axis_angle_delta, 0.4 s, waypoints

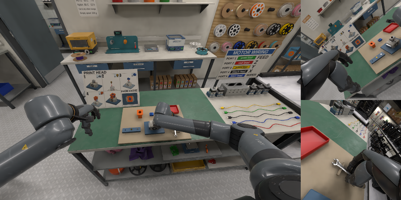R 537 -279 31, 1 1 -100, -14 -99 -1, 16, tips 17 28 124, 25 62 125, 6 60 125, -13 42 57. L 483 158 263, 0 0 -100, -99 15 0, 69, tips 17 -4 124, 27 -89 125, 6 -90 125, -13 -40 66. Camera 132 -19 668, 73 -17 -66, -22 -98 0

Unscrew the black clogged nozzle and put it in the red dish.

right position: 0.0 0.0 0.7; gripper: 2.6; thumb: 0.0 -0.3 0.0; index: 0.1 0.6 0.0; middle: 0.0 0.8 0.0; ring: 0.0 -0.2 0.8
left position: 0.0 0.0 0.0; gripper: 6.9; thumb: 0.0 0.1 0.0; index: 0.0 0.0 0.0; middle: 0.0 0.0 0.0; ring: 0.0 0.0 0.0
